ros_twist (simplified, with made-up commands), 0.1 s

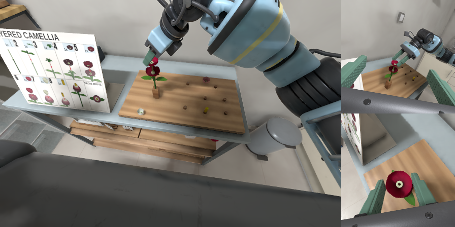R 564 122 223, 22 57 -79, 93 -36 0, 48. L 396 368 367, 64 -77 -7, -76 -64 7, 110. Base. Camera 209 9 448, 53 7 -85, 13 -99 0

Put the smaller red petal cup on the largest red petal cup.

right_twist: {linear: {x: -0.003, y: -0.001, z: -0.022}, angular: {x: 0.00, y: 0.00, z: 0.00}}
right_gripper: {position: 0.046}
left_twist: {linear: {x: 0.000, y: 0.000, z: 0.000}, angular: {x: 0.00, y: 0.00, z: 0.00}}
left_gripper: {position: 0.110}
cmd_vel: {linear: {x: 0.000, y: 0.000}, angular: {z: 0.00}}
